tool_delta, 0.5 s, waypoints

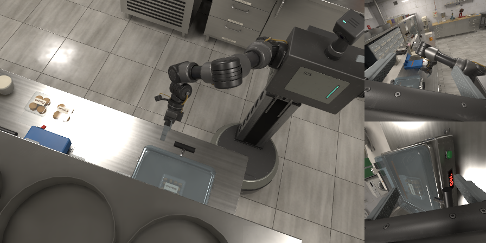R 82 1214 586, -22 76 -62, 24 65 72, 110. L 659 678 592, -97 12 22, 25 44 87, 110. Camera 1453, 11 88 47, 99 -13 0

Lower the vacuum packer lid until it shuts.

done
